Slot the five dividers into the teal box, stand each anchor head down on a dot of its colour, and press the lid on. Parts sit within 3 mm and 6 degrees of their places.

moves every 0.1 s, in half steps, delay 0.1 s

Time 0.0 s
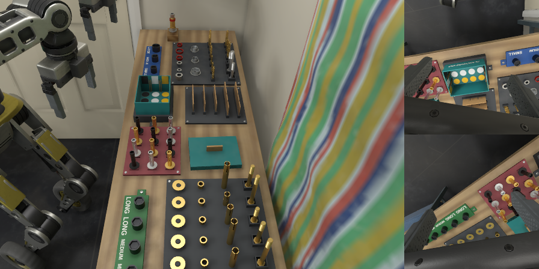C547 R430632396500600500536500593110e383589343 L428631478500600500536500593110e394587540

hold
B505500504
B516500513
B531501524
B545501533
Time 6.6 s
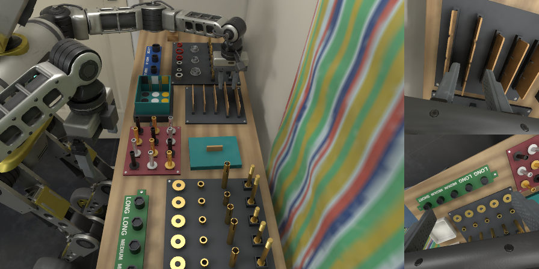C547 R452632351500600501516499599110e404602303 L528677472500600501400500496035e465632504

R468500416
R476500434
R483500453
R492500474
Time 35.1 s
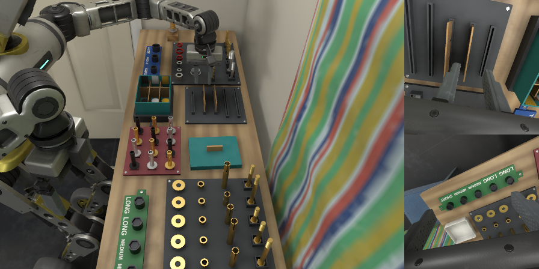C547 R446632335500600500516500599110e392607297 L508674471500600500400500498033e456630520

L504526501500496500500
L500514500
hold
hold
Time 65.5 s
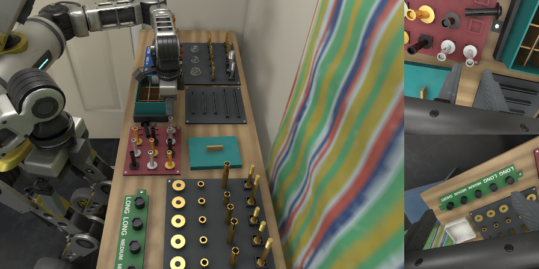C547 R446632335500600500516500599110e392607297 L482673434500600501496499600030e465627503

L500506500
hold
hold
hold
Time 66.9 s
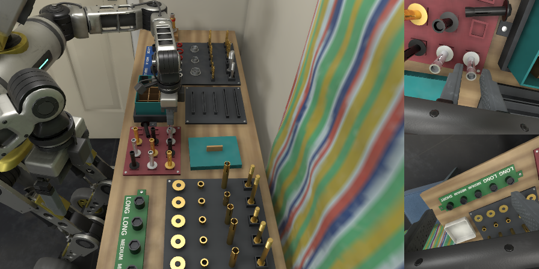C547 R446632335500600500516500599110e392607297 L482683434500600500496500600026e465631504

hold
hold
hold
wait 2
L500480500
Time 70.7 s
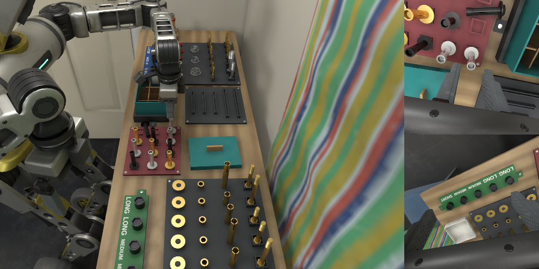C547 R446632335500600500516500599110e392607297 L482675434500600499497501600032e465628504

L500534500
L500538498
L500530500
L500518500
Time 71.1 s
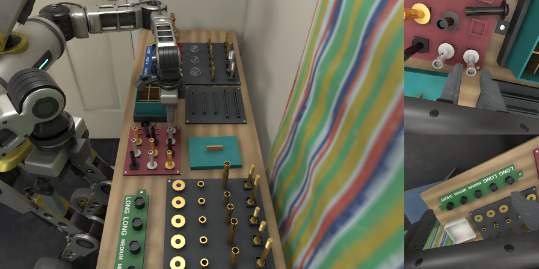C547 R446632335500600500516500599110e392607297 L482681434500600500496500600026e465631504

hold
hold
L500498500500500500482
hold
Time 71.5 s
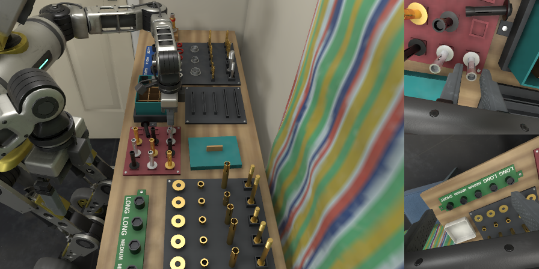C547 R446632335500600500516500599110e392607297 L482683434500600500496500600026e465631504

L502500500
hold
hold
hold
L498480500
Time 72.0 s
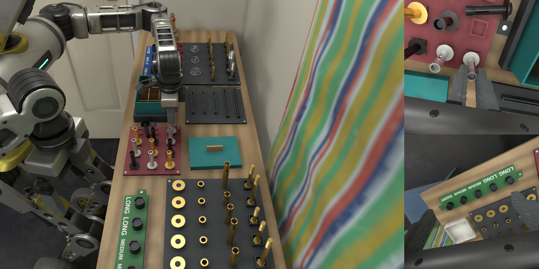C547 R446632335500600500516500599110e392607297 L482683434500600500496500600013e465631504

L498454500
L497430504
L496418514
L486424538502500500500
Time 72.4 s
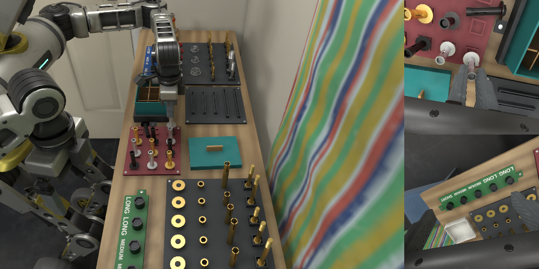C547 R446632335500600500516500599110e392607297 L482671435500600500496500600013e465625505

L474440563
L470460580502500500500e463478569
L466476590504500501500e452472576
L464482594e441476580
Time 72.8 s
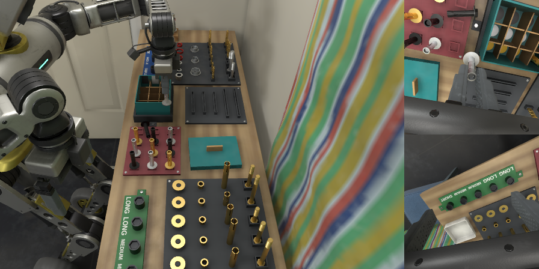C547 R446632335500600500516500599110e392607297 L476660449501600502496499600013e457619519

L462484591504500503500
L464484592504500503500
L466486590504500501500
L470502578504500501500
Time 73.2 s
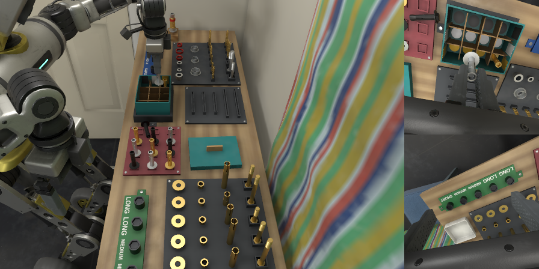C547 R446632335500600500516500599110e392607297 L468656470500600504496496600013e442619535

L477520561504500501500
L487530534
L496530512
L500520502
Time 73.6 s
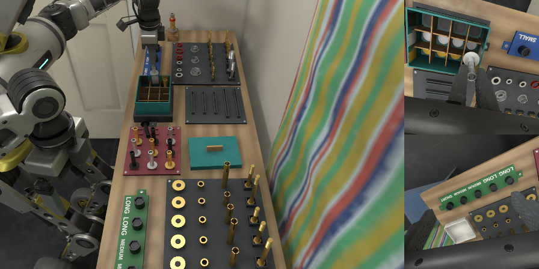C547 R446632335500600500516500599110e392607297 L464660481500600506496494600013e434622541

hold
hold
hold
L500506500
L500514500
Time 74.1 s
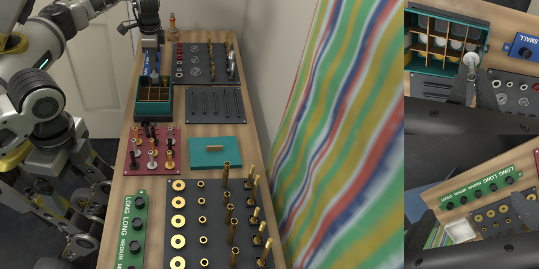C547 R446632335500600500516500599110e392607297 L464662481500600506496494600013e434622541

L500524502
L500534502
L500540502
L500542502
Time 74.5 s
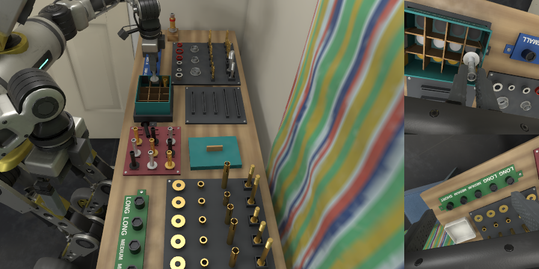C547 R446632335500600500516500599110e392607297 L464669481500600506496494600013e432625542

L500544502
L500542500
L500536500
L500530500
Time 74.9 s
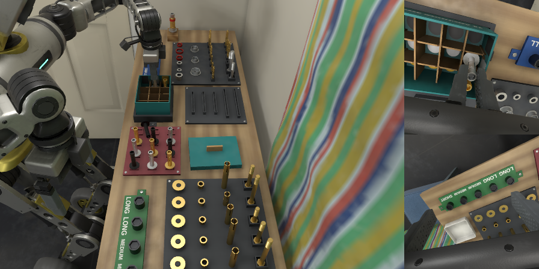C547 R446632335500600500516500599110e392607297 L464678481500600506496494600013e432627543

L500520500
L500512500500500500510
L500506500500500500505
L500502500
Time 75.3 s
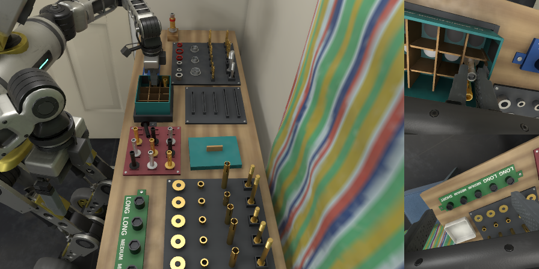C547 R446632335500600500516500599110e392607297 L464682481500600506496494600021e432628543

hold
hold
hold
L500478498
L500460490500500500503e511484496
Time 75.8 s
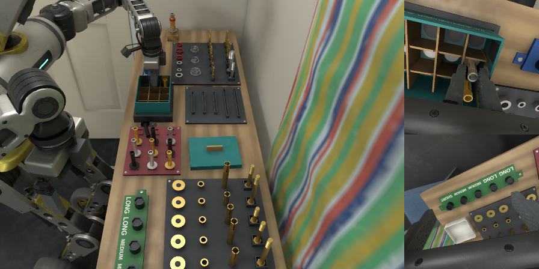C547 R446632335500600500516500599110e392607297 L464682481500600506496494600018e432628543

L494460459e537484479
L490470430498500500500e561488461
Re500498502 L489480411e573492446
L488488405498500500504e576492437
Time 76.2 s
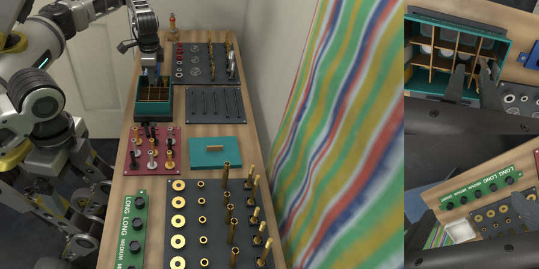C547 R446632335500600500516500599110e392606297 L462674471500600505496495600021e443625534

L488492405498500500500
L488492403496500499503
L486492403496500501500
L486492403496500501500
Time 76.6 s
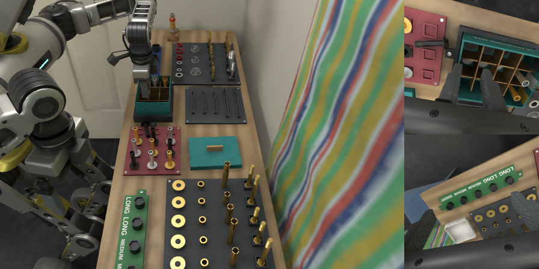C547 R446632335500600500516500599110e392607297 L460672449500600503496497600028e459623517

L488492403496500499500
L488492405496500499504
L488500415496500499500e527492417
L490510432
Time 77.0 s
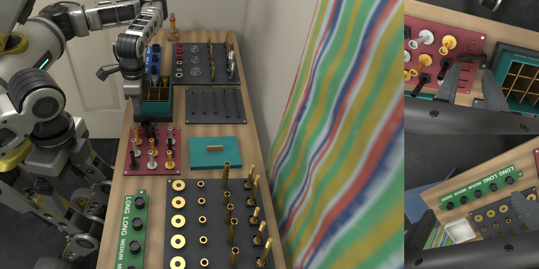C547 R446632335500600500516500599110e392607297 L457670428500600501496499600032e467622496

L496520461
L500526488
L500520500
hold
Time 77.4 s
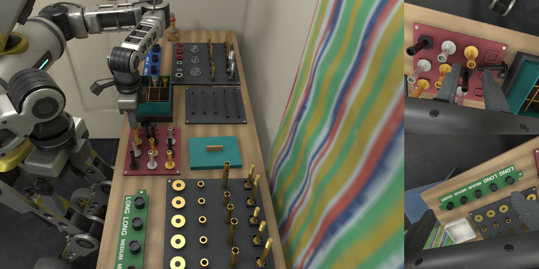C547 R446632335500600500516500599110e392607297 L456675421500600501496499600032e468624491

hold
hold
L502516500498500500494
L502532498
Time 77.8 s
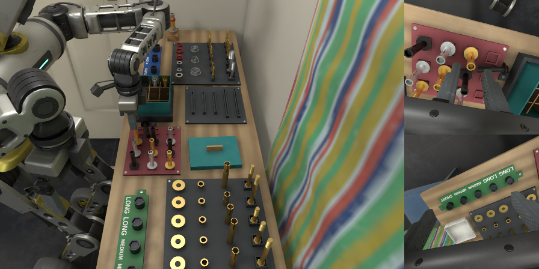C547 R446632335500600500516500599110e392607297 L456676421500600500496500600026e468625492

L500536498
L500528500
L500516500
hold
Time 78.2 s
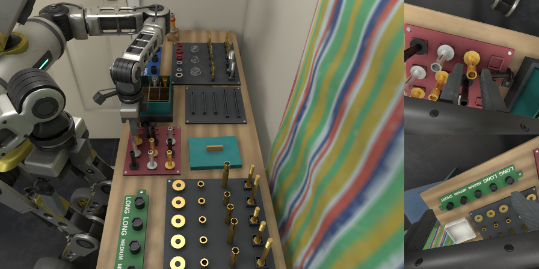C547 R446632335500600500516500599110e392607297 L456682421500600500496500600026e468628492

L500500500
L500500500500502500482
hold
hold
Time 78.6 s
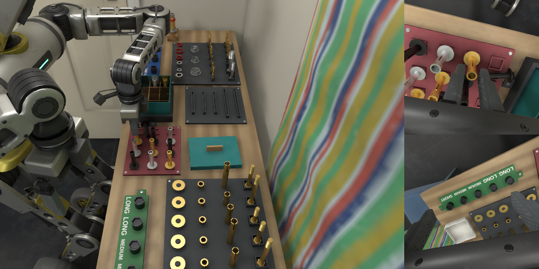C547 R446632335500600500516500599110e392607297 L456683421500600500497500600013e468628492

hold
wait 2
L500478500
L500454502
L504434515
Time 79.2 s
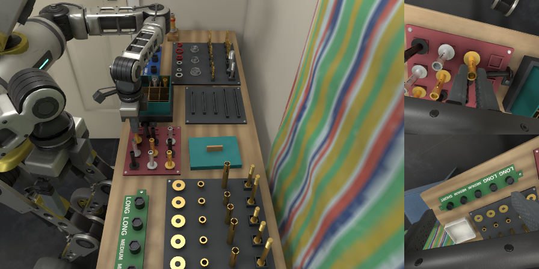C547 R446632335500600500516500599110e392607297 L456678421500600499497501600013e468626492

L509424532
L520436556
L527456579
L531472592
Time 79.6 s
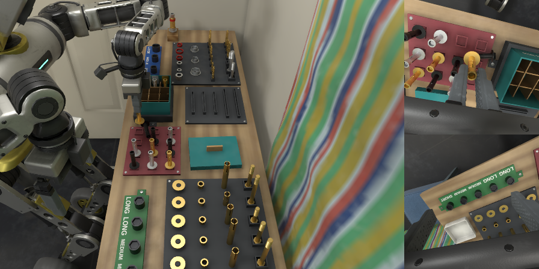C547 R446632335500600500516500599110e392607297 L460664433500600499497501600013e465620504

L530478594
L532480594e451496584
L532482594500500500500e446496579
L530482594
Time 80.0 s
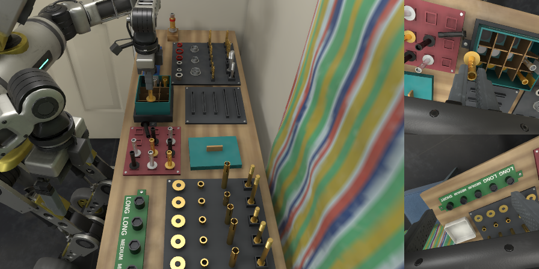C547 R446632335500600500516500599110e392606297 L467660453500600499497501600013e454620523

L531484592
L528494583
L524508568
L514522539
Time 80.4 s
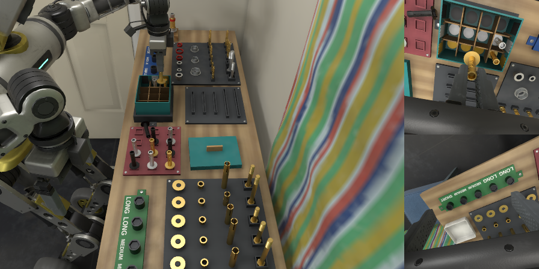C547 R446632335500600500516500599110e392606297 L473658472500600499497501600013e443622535

L504528513
L500520502
hold
L500500498
